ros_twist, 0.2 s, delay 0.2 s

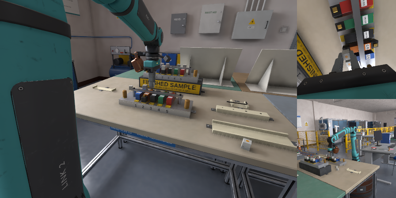R 674 58 898, 0 0 -100, -100 0 0, 21. Base. Camera 24 -192 1107, 85 35 -39, 38 -92 1

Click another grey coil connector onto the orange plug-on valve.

twist: {linear: {x: 0.004, y: -0.003, z: -0.017}, angular: {x: 0.00, y: 0.00, z: 0.00}}
gripper: {position: 0.000}
cmd_vel: {linear: {x: 0.000, y: 0.000}, angular: {z: 0.00}}
